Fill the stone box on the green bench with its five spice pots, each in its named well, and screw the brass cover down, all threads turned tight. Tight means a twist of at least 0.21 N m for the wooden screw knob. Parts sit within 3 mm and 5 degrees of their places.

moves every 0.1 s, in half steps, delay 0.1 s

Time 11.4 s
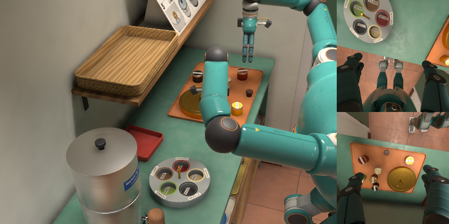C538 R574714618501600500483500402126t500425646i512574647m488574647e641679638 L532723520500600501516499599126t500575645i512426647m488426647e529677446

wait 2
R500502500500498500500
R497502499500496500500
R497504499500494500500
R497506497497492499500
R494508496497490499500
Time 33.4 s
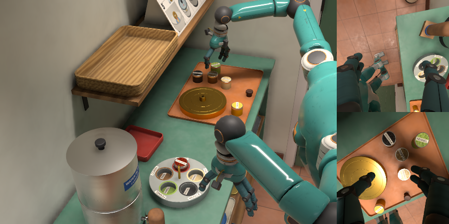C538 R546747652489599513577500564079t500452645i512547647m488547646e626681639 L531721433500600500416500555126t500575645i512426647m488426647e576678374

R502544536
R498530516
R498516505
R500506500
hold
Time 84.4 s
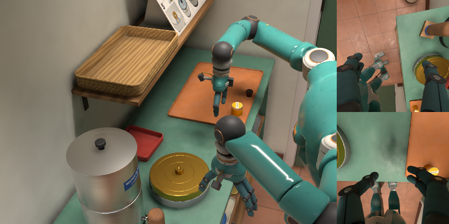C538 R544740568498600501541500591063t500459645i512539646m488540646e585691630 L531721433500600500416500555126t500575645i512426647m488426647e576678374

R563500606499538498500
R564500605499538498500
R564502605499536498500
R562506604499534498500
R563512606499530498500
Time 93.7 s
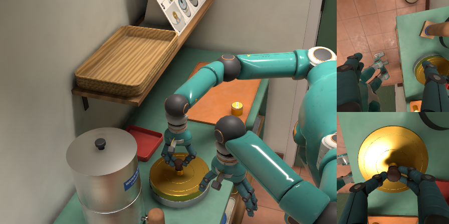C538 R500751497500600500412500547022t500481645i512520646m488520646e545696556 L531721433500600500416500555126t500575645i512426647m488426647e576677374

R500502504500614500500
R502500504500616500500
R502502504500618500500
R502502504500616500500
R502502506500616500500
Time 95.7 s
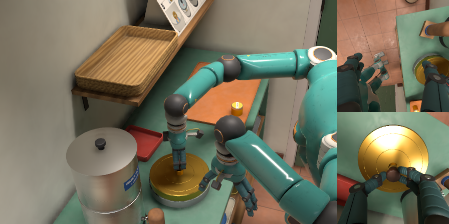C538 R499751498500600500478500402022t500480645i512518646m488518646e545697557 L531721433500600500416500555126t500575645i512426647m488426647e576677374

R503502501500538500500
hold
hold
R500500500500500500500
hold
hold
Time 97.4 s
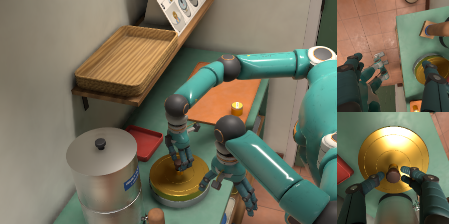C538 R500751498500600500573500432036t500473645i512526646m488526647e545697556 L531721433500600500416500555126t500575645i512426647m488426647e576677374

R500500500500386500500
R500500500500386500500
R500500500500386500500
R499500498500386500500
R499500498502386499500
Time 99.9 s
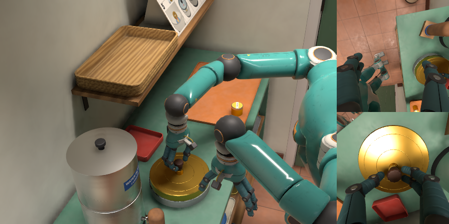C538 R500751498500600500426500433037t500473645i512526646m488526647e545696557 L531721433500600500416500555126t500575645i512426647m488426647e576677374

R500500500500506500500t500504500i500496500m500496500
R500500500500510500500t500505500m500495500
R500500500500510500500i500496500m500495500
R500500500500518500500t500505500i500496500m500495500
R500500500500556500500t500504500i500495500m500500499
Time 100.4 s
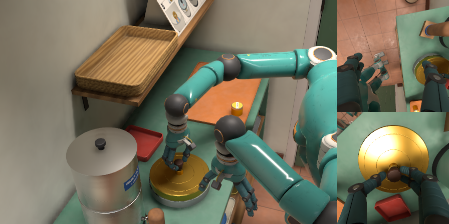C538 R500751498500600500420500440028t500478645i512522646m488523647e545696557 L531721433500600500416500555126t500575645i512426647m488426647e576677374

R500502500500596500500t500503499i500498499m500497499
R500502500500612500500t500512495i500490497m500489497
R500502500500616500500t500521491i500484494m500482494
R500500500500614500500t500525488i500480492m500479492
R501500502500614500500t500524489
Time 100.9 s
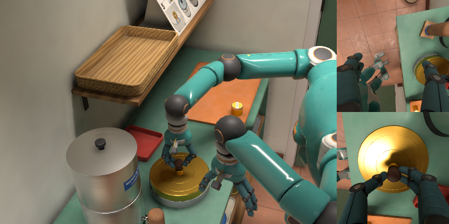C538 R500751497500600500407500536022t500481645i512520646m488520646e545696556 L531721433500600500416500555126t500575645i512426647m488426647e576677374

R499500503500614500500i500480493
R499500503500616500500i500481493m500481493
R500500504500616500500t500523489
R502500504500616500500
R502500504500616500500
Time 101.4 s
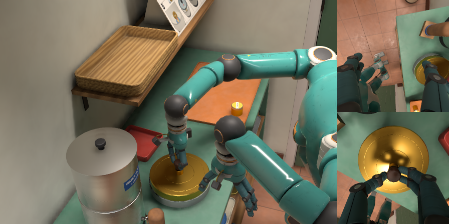C538 R499751497500600500488500599022t500481645i512520646m488519646e545696556 L531721433500600500416500555126t500575645i512426647m488426647e576677374

R502500504500616500500t500522490i500483494m500483494
R502500504500616500500
R502500504500616500500
R503500503500616500500
R503500503499614498500
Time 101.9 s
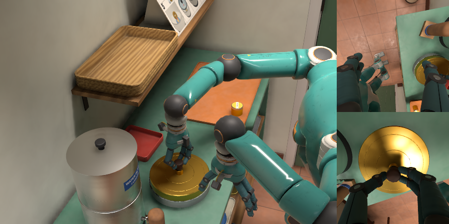C538 R499751497500600500583500556022t500480645i512519646m488519646e545696556 L531721433500600500416500555126t500575645i512426647m488426647e576677374

R503500503499616498500e502508504
R503500503500616500500i500484494
R503500503500614500500t500522490
R503500503500614500500
R505500502500616500500m500484494
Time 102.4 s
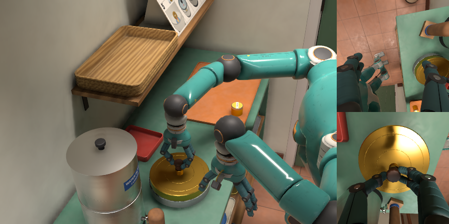C538 R499751498500600500588500452022t500480645i512519646m488519646e545697556 L531721433500600500416500555126t500575645i512426647m488426647e576676374

R505500502500614500500
R505500502499616498500
R504500500497616499500
R504500500500614500500
R504500500500606500500
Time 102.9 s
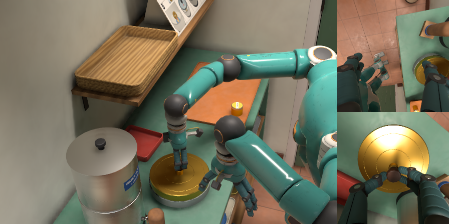C538 R499751498500600500488500401022t500481645i512519646m488519646e545697557 L531721433500600500416500555126t500575645i512426647m488426647e576676374

R503500501500566500500
R503500501500522500500
hold
hold
R503500501500496500500t500517493i500487496m500487496
R503500501500492500500t500506498i500496499m500496499
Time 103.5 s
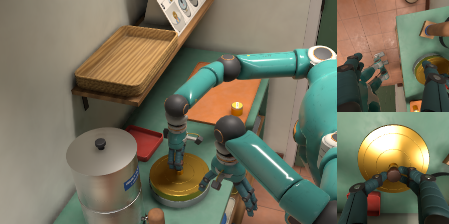C538 R500751498500600500469500405022t500481644i512519646m488520646e545697557 L531721433500600500416500555126t500575645i512426647m488426647e576676374

R503500501499484498500t500499500i500501500m500501500
R502500499499470498500t500498500i500502500m500502500
R502500499502436499500t500497500i500502500m500502500
R500500500503402501500t500496500i500503500m500503500
R498500501500388500500
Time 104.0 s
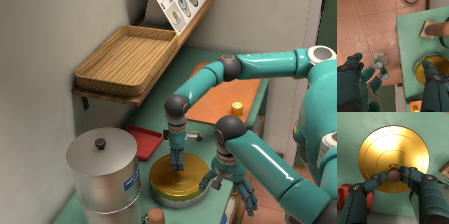C538 R500751498500600500517500401030t500477645i512523646m488524647e545697557 L531721433500600500416500555126t500575645i512426647m488426647e576676374

R498500501500388500500
R499500498500386500500t500498500i500502500m500501500
R499500498500386500500m500501500
R499500498500384500500t500498501m500501500
R500500500500386500500i500501500
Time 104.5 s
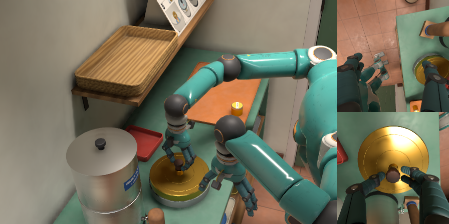C538 R499751498500600500591500458035t500474645i512526646m488525647e545696557 L531721433500600500416500555126t500575645i512426647m488426647e576676374

R500500500502386499500
R500500500503386501500
R501500497500384500500
R501500497500386500500
R502500499500388500500
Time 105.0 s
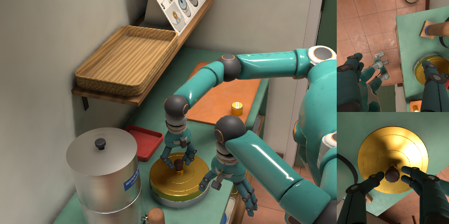C538 R500751498500600500573500569037t500473646i512526647m488526647e545696556 L531721433500600500416500555126t500575645i512426647m488426647e576676374

R500500500500386500500
R500500500500384500500
R502500499500386500500
R503500501500386500500
R501500502502386499500
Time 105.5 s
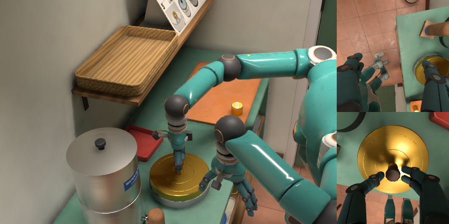C538 R500751498500600500484500599037t500473646i512526647m488526647e545696557 L531721433500600500416500555126t500575645i512426647m488426647e576676374

R500500500502386499500
R500500500500386500500
R501500502500386500500
R501500502500386500500
R500500500500386500500
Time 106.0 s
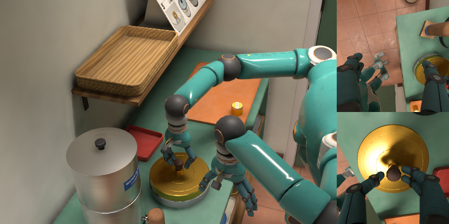C538 R500751498500600500402500521037t500473646i512526647m488526647e545696557 L531721433500600500416500555126t500575645i512426647m488426647e576676374

R500500500500386500500
R498500501500386500500
R499500503500394500500
R500500500500434500500
R500500500
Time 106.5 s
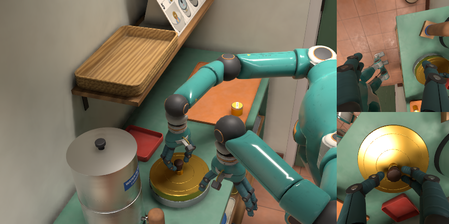C538 R500751498500600500423500436037t500473646i512526647m488526647e545696557 L531721433500600500416500555126t500575645i512426647m488426647e576676374

hold
hold
R500500500500504500500t500506500i500495500m500495500
R500500500500508500500
R500500500500510500500t500506500i500495500m500495500
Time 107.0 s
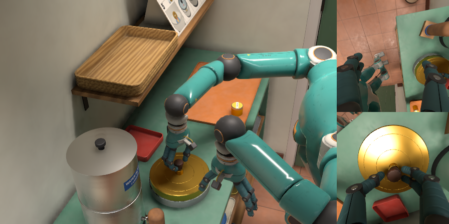C538 R500751498500600500424500435032t500476646i512524647m488524647e545696557 L531721433500600500416500555126t500575645i512426647m488426647e576676374

R500500500500520500500t500504500i500495500m500495500
R502500499500556500500t500506498i500496499m500496499
R502502499500594500500t500516493i500488496m500488496
R500502500500610500500t500524488i500482492m500481492
R500500500500614500500t500521491i500484494m500483494
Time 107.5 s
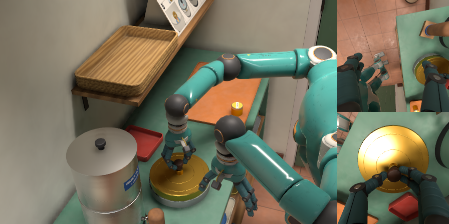C538 R500751498500600500402500482023t500481645i512521646m488521647e545696557 L531721433500600500416500555126t500575645i512426647m488426647e576676374

R500500500500616500500t500521491i500483494m500482494
R499500503500616500500t500522491i500482494
R499500503500616500500t500522490m500482493
R499500503500616500500
R499500503500616500500
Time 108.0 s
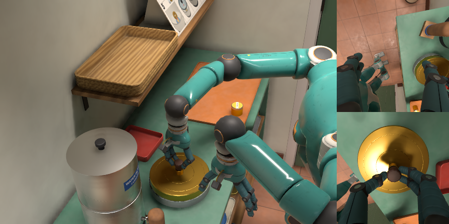C538 R500751497500600500438500579022t500481645i512520646m488520646e545696556 L531721433500600500416500555126t500575645i512426647m488426647e576676374

R500500504500616500500t500521491i500484494m500484494
R502500504500616500500
R502500504500616500500
R502500504500616500500
R502500506500614500500i500485495m500485495e500508504
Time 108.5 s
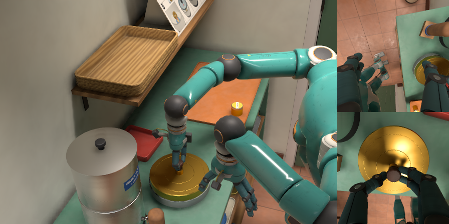C538 R499752497500600500542500591023t500480645i512520646m488520646e545696556 L531721433500600500416500555126t500575645i512426647m488426647e576676374

R502500506499616498500t500521491
R504500505499616498500
R503500503500614500500
R503500503500616500500
R503500503500616500500
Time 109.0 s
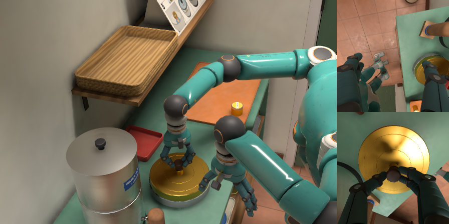C538 R499752498500600500600500505023t500480645i512519646m488519646e545697556 L531721433500600500416500555126t500575645i512426647m488426647e576677374

R503500503499616498500t500521491i500487495m500486495
R503500503499614498500
R505500502500616500500
R505500502500616500500
R504500500498614501500
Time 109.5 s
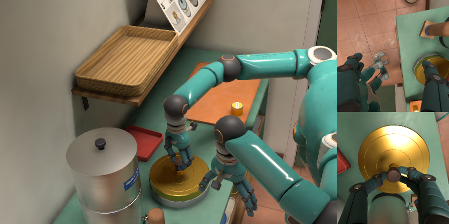C538 R499752498500600500550500413023t500480645i512519646m488520646e545697557 L531721433500600500416500555126t500575645i512426647m488426647e576677374

R504500500497614499500
R504500500499608498500
R503500501499568498500
Ri500484495m500484494
hold
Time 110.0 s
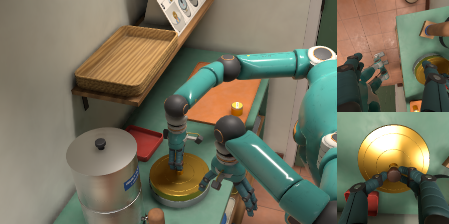C538 R500752498500600500469500405023t500481645i512520646m488520646e545697557 L531721433500600500416500555126t500575645i512426647m488426647e576677374

R502500499
Rt500516494i500488496m500487496
R502500499500496500500t500505498i500496499m500496499
R502500499500492500500t500499500i500501500m500501500
R502500499500484500500t500498500i500502500m500502500
R502500499500472500500t500497500i500503500m500503500
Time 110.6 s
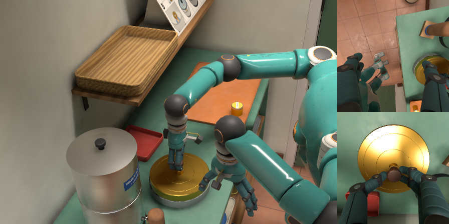C538 R500752498500600500477500403027t500479645i512522646m488523647e545697557 L531721433500600500416500555126t500575645i512426647m488426647e576677374

R500500500500436500500t500496500i500504500m500504500
R500500500500402500500t500495500m500504500
R500500500502390499500m500502500
R497500499502388499500
R497500499500384500500t500499500
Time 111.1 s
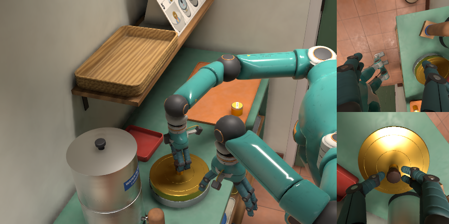C538 R499752498501600500565500424036t500473645i512526647m488526647e545697556 L531721433500600500416500555126t500575645i512426647m488426647e576677374

R500500500500384500500
R500500500500386500500t500499500
R499500498500386500500
R499500498500386500500
R501500497500386500500
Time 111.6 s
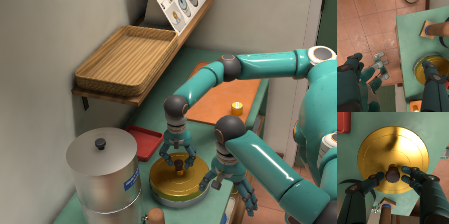C538 R499752498501600500599499511037t500472645i512526647m488526647e545696556 L531721433500600500416500555126t500575645i512426647m488426647e576677374

R502500499500386500500
R500500500500384500500
R500500500501386502500
R502500499501386502500
R500500500500386500500
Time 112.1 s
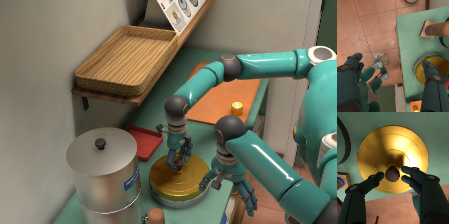C538 R500752498500600500537500593037t500472645i512526647m488526647e545696557 L531721433500600500416500555126t500575645i512426647m488426647e576677374

R500500500502386499500
R502500499502386499500
R503500501500386500500
R501500502500386500500
R499500503500386500500
